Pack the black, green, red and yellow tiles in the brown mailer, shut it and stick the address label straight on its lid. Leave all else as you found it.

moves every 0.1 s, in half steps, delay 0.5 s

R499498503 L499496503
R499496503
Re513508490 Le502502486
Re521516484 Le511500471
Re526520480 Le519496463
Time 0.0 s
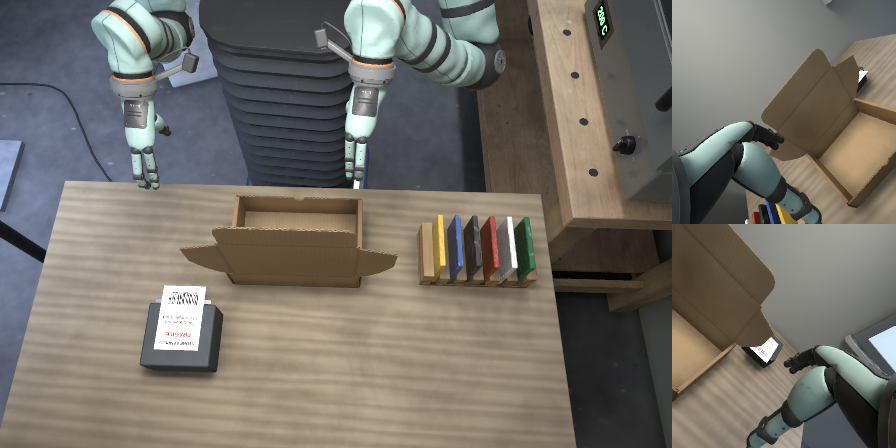C567 R431683358499600500489500401081t513490603i518589604m503590605e423690433 L511673357500600500510500599080t513510603i518411604m503410605e564678403

R500496500e523516483 Le520490467
Re513508490 L501498502
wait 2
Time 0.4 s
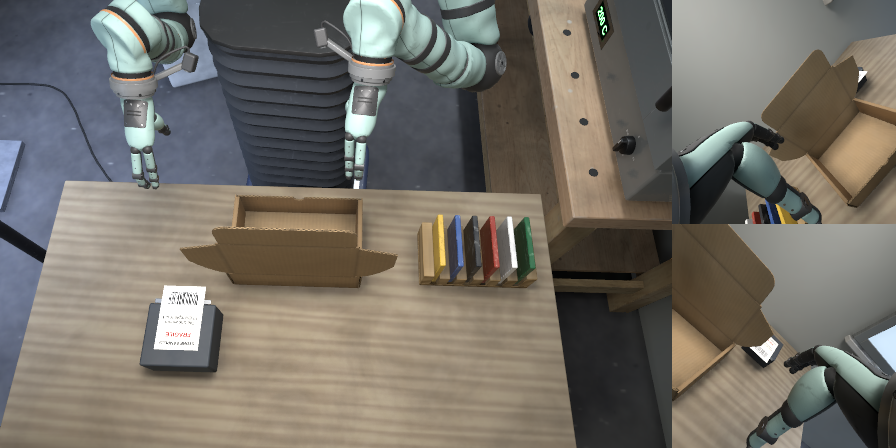C567 R430683358499600500489500401081t513490603i518589604m503590605e424691432 L511673357500600500510500599080t513510603i518411604m503410605e564678402

hold
hold
L498496501
B497501505
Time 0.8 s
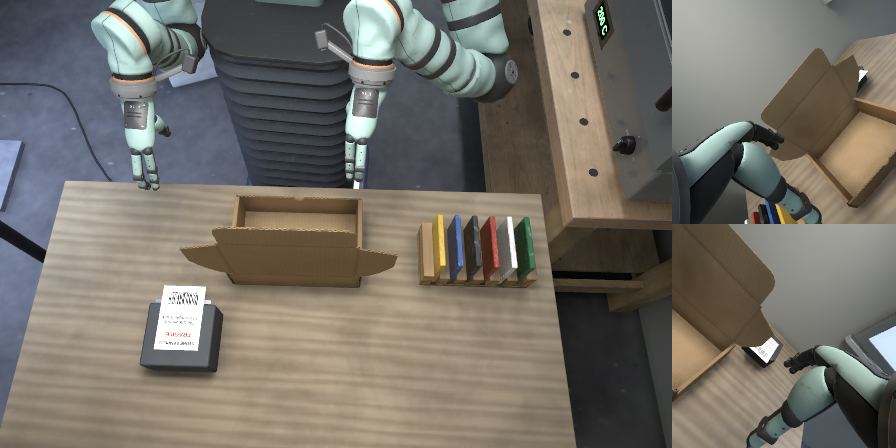C567 R431683358499600500489500401081t513490603i518589604m503590605e429694429 L511673357500600500510500599080t513510603i518411604m503410605e568677396

B491503517
B487505528
B488504527
B493502514
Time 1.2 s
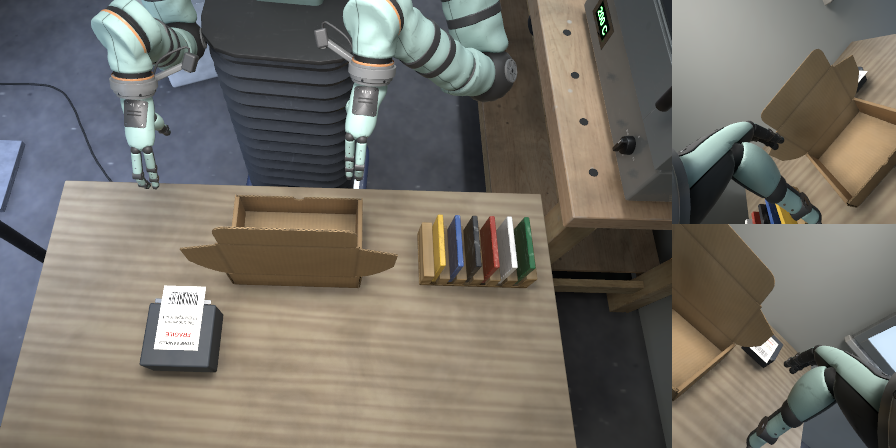C567 R431683358499600500489500401081t513490603i518589604m503590605e429694429 L511673357500600500510500599080t513510603i518411604m503410605e568677396

hold
hold
hold
hold
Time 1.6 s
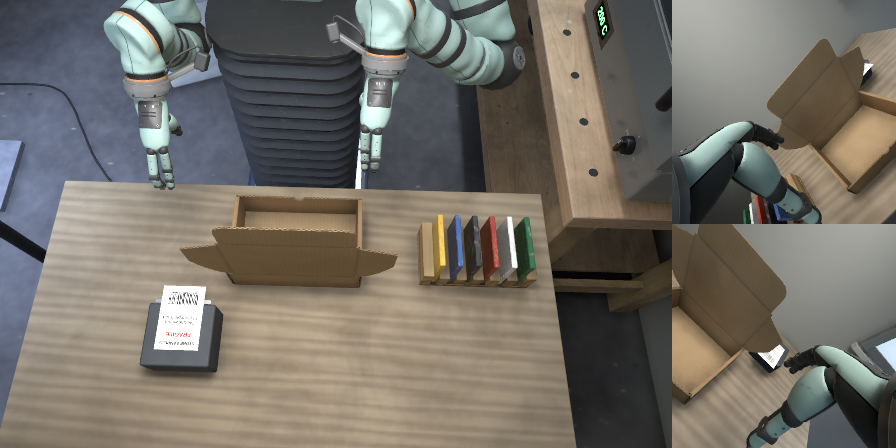C567 R438683359499600500495500400081t513490603i518589604m503590605e431694430 L518673363500600500505500600080t513510603i518411604m503410605e572676403

hold
hold
hold
hold
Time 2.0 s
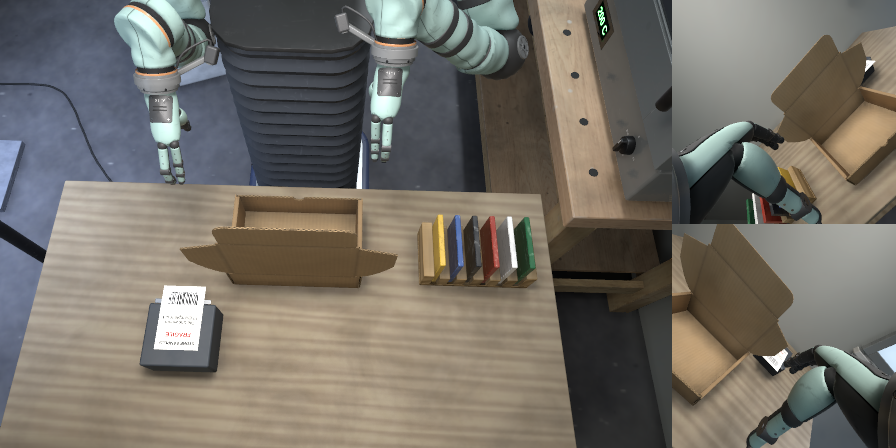C567 R439683360499600500496500400081t513490603i518589604m503590605e433694430 L520673364500600500503500600080t513510603i518411604m503410605e574676407

L497498499
R496498500499500498500t500502501i500498501m500497500 L499498498500502500500t500498501i500502501m500503500
R488494497498500490500t500508501i500492501m500492500e484500494 L507502497497510499500t500492501i500508501m500508500e490522522
R479488492496500482500t500511501i500489501m500488500e466500489 L517508494497518499500t500489501i500511501m500512500e490532537
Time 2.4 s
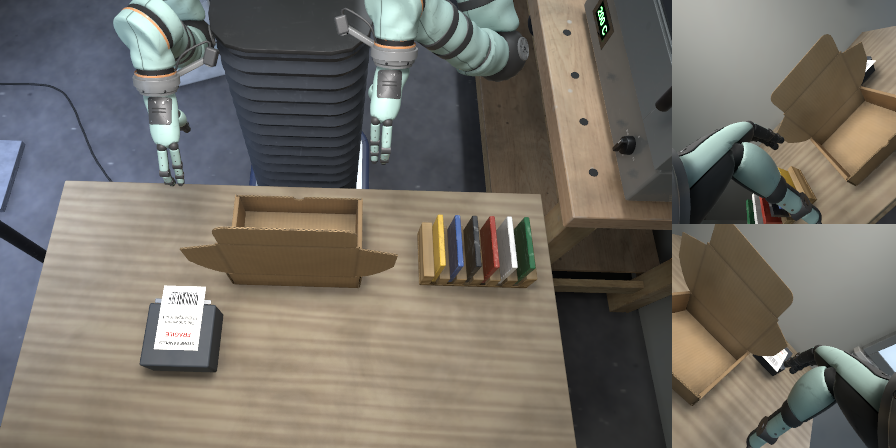C567 R440683360499600500496500400081t513490603i518589604m503590605e433694430 L520673365500600500503500600080t513510603i518411604m503410605e574676407

R468484483495498474500t500512500i500488500m500488500e445498485 L525514487495526498500t500488500i500512500m500512500e492536550
R460484479494498468500t500512500i500489500m500488500e426496487 L531518482492532497500t500488500i500511500m500512500e503530556
R456484476494498463500t500512500i500489500m500488500e415494492 L532518479490536498500t500488500i500511500m500512500e516520550
R456484476494498463500t500514500i500488500m500488500e411492498 L536518477490536498500t500486500i500512500m500512500e522510545
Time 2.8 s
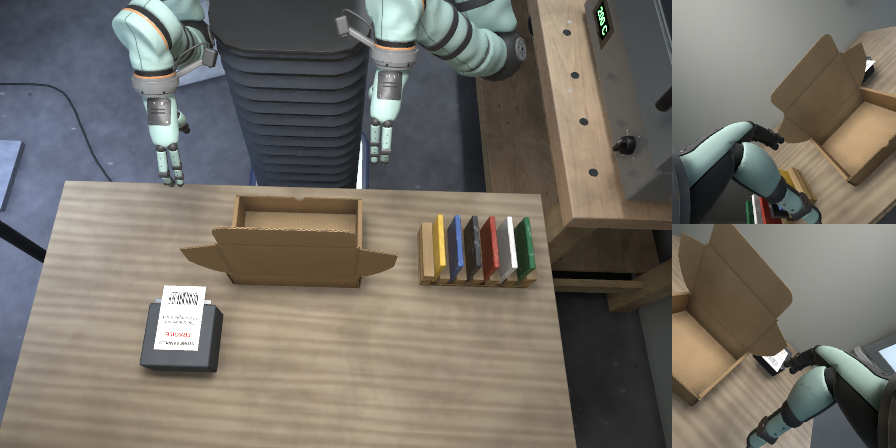C567 R439683359501600500497500400081t513491604i518588605m503588605e432694430 L520673364500600500505500600080t513509604i518412605m503412605e573677407

R459484477493498464500t500512500i500489500m500488500e417490506 L536520477490536498500t500487500i500511500m500512500e522506539
R459484477493500464500t500505500i500498500m500499500e440490507 L537520479492536497500t500489500i500512500m500512500e518502531
R459484477494500463500t501515497i500491498m500495499e470494502 L537520479492536497500t500490500i500511500m500511500
R462484478493498466500t500502500i500497500m500497500e489496496 L535518480490536498500t500497500i500506500m500505500
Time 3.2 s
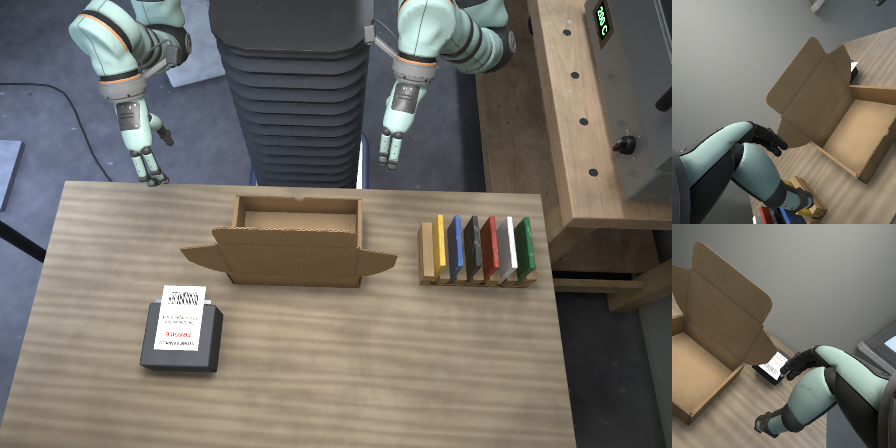C567 R433680355522598497497497400056t513505604i518573605m503573605e421694427 L526677360501600496526504597055t513495604i518427605m504427605e573684417

R468488482494498472500t500507499i500493499m500495499e498498495 L535518480490536498500t500496500i500504500m500504500
R477492488495500480500t501515495i499487497m500492498 L537520479492536497500t500498499i500503499m500501499
R489494496498500490500t500497500i500501500m500500501 L537520479492536497500t501491498i500507498m500504499
R498496501t500493501i500505501m500502501 L537520479492536497500t500499500i500501500m500501500
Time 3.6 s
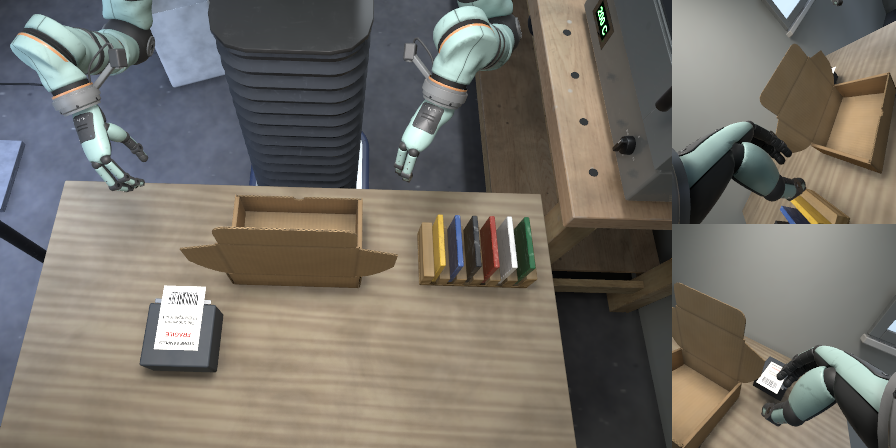C567 R425677349548588494497494400034t513517605i518563606m503563605e404692428 L534682355500600490551508586027t513481605i518441606m504441605e577685426

L537518479492536497500t500494499i500504499m500502500e506492489
L537518479492536497500t499502501i500497501m500499501e502492484
L536520477492536497500m500499500
L534520478492536497500
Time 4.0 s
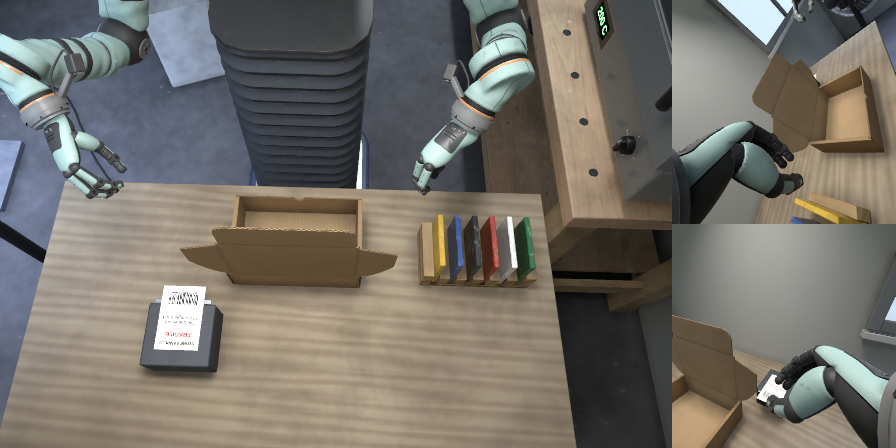C567 R419675345564576492497492400012t513530602i517552603m503556604e403691427 L542687349498599484572512568016t513476604i518447605m504446605e580685429

L537518479492534497500
L537518479492534497500
L537520479492536497500
L535522480492534497500
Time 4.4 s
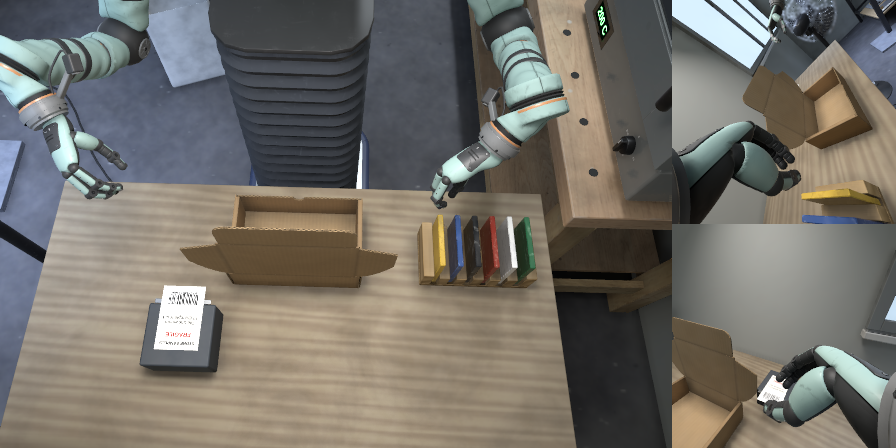C567 R419674345564576492497491400028t513520604i517559605m503560605e402691427 L550692344494598480588514545011t513472604i518449605m504448605e582683427

L534536483494528496500
L533550485495522498500
L523550492497514499500
L513542499e483506490
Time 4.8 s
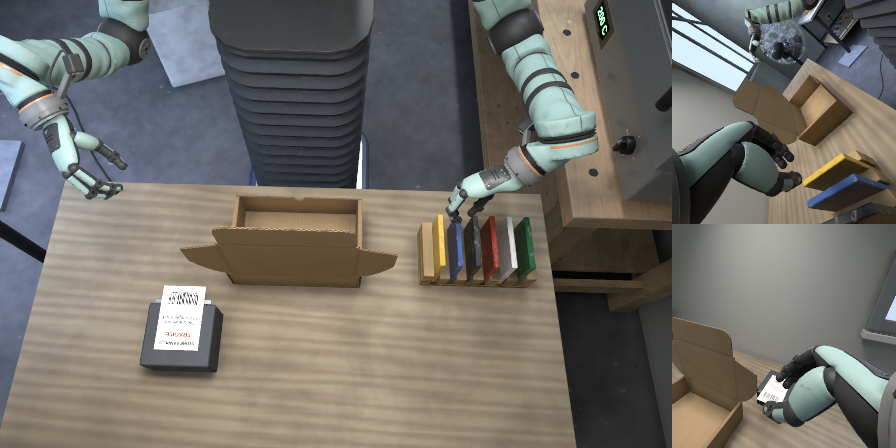C567 R419675345564576492497491400028t513519604i517559605m503560605e403691427 L558697339490597476597515518014t513474605i518447605m504447605e584679421

L505522502e486510498
L502504504e494504501
hold
hold
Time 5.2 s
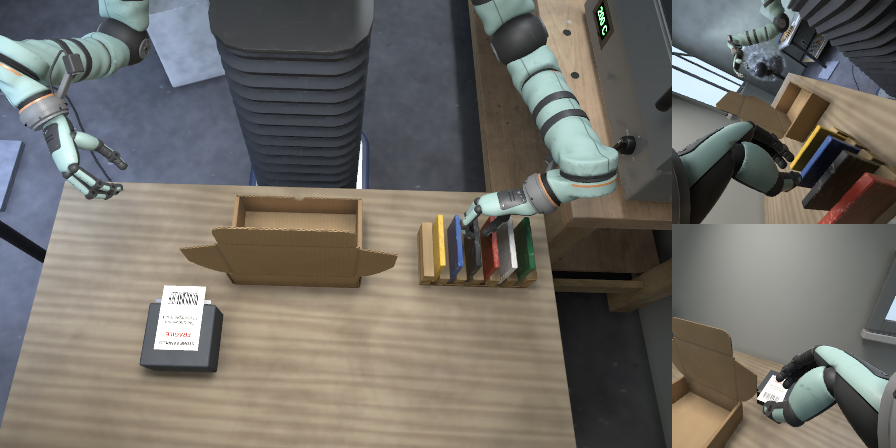C567 R419675345564576492497491400028t513519604i517559605m503560605e403691427 L566706335485596475599515498014t513474605i518447605m504447605e583675413

hold
hold
R499496503 L499496503
L499494503
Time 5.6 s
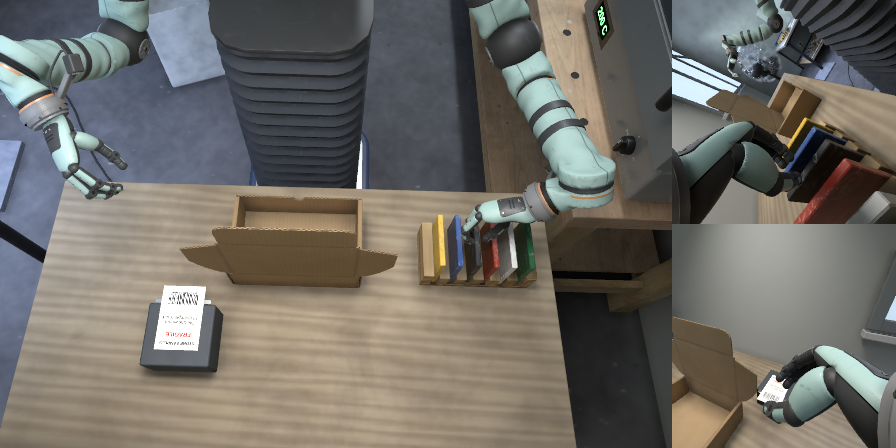C567 R419674345564576492497491400028t513519604i517559605m503560605e402691427 L567711335485596475599514497014t513474605i518447605m504447605e581676412

R497496503 L499494503
hold
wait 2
L502510504
L504526505497498499500
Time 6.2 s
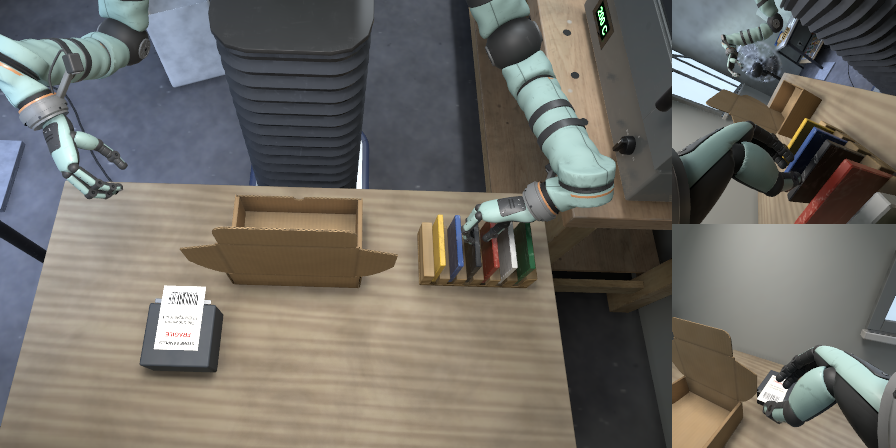C567 R419674345564576492497491400028t513519604i517559605m503560605e402691427 L567710335486596475599514497014t513474605i518447605m504447605e581676412

L504530505
L502526504500500500500
L499514503
hold
hold
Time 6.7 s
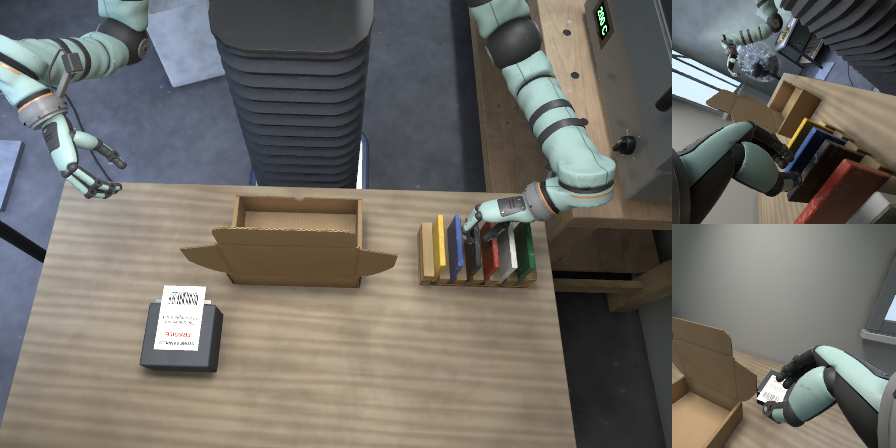C567 R419674345564576492497491400028t513519604i517559605m503560605e402691427 L567712335486596475599514497014t513474605i518447605m504447605e581676412

hold
Lt500495500i500505500m500505500
hold
Lt500495500i500506500
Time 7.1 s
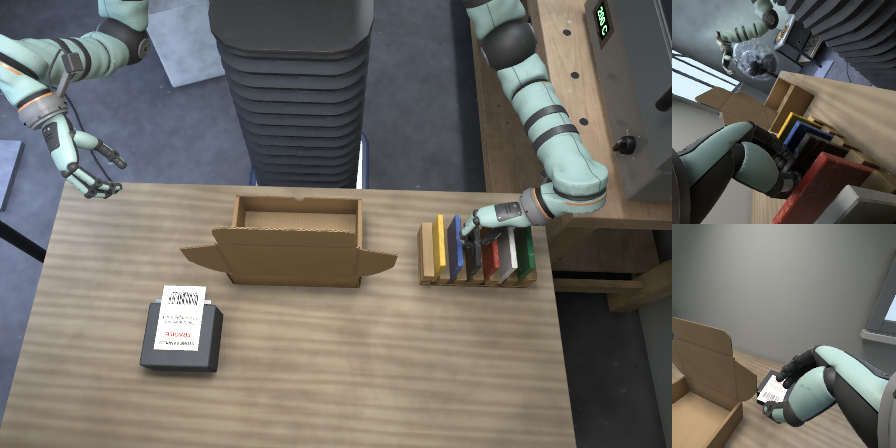C567 R419674345564576492497491400028t513519604i517559605m503560605e402691427 L568717335486596474599514497014t513474604i518447605m504447605e579677413

Lt500498500i500506500m500503500
Lt501487495i499508496m500504498
Lt503474488i499516492m500508496
Lt505465480i499521488m501511494
Lt505467481
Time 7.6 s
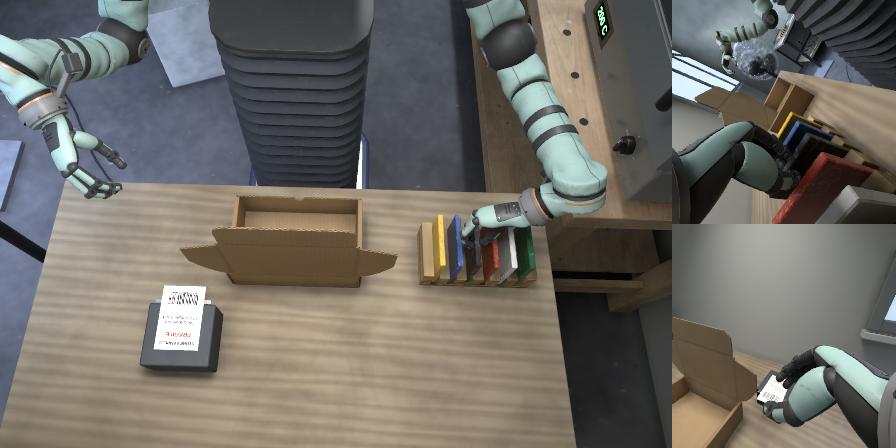C567 R419674345564576492497491400028t513519604i517559605m503560605e402691427 L568718335486596474599514497009t512471605i518450606m504450605e579677413

L499484503i497522488m500512494
L499462503t505468482
L499436503m500512494
L499416503499500498500
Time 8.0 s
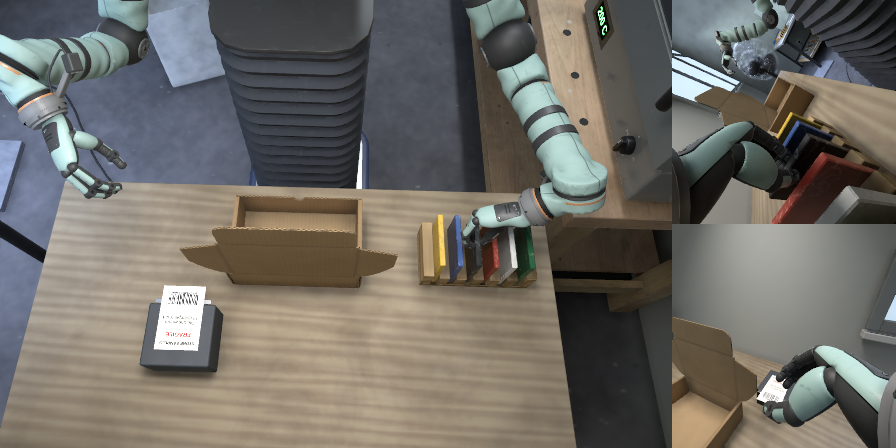C567 R419674345564576492497491400028t513519604i517559605m503560605e402691427 L568718335486596474599514497005t512470604i518453605m503451605e579677413

L497404503499500494500
L495396504500500489500
L476404506499500483500e523470488
L447426508499500472500
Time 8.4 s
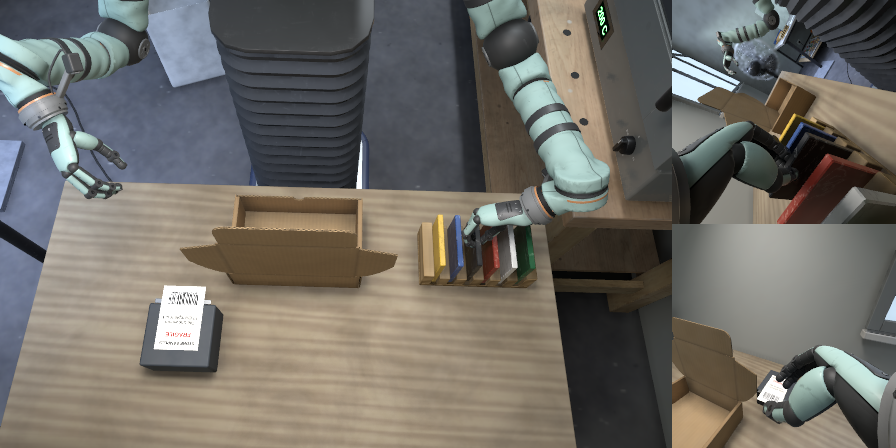C567 R419674345564576492497491400028t513519604i517559605m503560605e402691427 L568714335486596474599514497004t512468604i518453605m502451605e580677413

L420456507499500468500
L402484506500500465500
L393502506500500465500e461502463
L394510508499502468500e451506458
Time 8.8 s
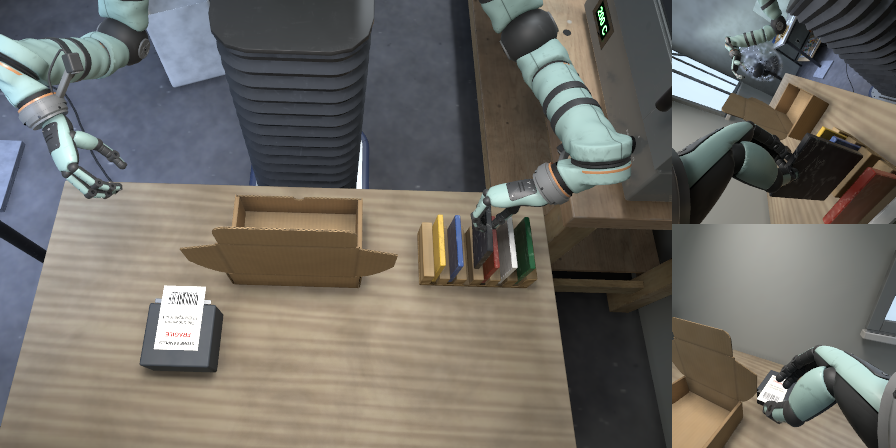C567 R419674345564576492497491400028t513519604i517559605m503560605e402691427 L568695335491596474600509498004t512469604i519453605m504451605e587671413

L392514509499502468500e446502454
L392516509500500470500e439498453
L394516508499500472500e430496452
L396518507498500475500e423494455
